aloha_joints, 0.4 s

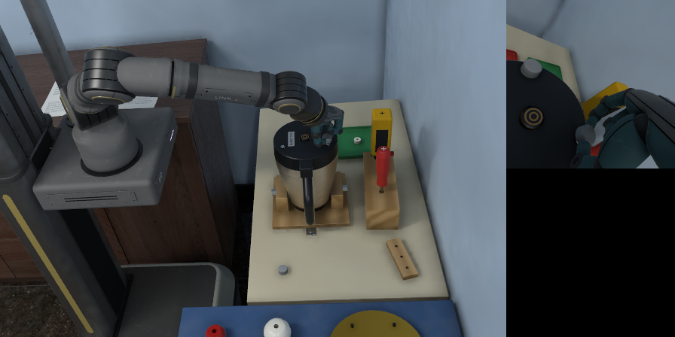R joints 57 50 61 87 -16 41 -49, 569 -50 213, 0 0 -100, 74 68 0, 7, tips 15 26 91, 19 52 93, 6 38 52. Torso joints 527. Base. Camera 550 -928 952, -13 73 -67, 99 6 -13
[0.999, 0.872, 1.058, 1.513, -0.287, 0.722, -0.857, 0.09, 0.015, 0.026, 0.091, 0.019, 0.052, 0.093, 0.006, 0.038, 0.052, 0.527, 0.000, 0.000, 0.000]

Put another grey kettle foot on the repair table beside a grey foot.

[1.074, 0.855, 1.092, 1.517, -0.266, 0.770, -0.901, 0.00, 0.017, 0.032, 0.087, 0.017, 0.043, 0.087, 0.006, 0.038, 0.052, 0.527, 0.000, 0.000, 0.000]
